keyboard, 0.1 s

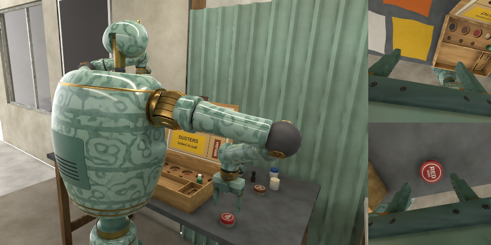R 182 522 825, 1 100 0, 82 -1 -58, 79. L -237 180 1364, 0 100 0, 81 0 -59, 110. Base. Camera 599, 1 23 97, 100 -4 0

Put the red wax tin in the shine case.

R> d1 f5
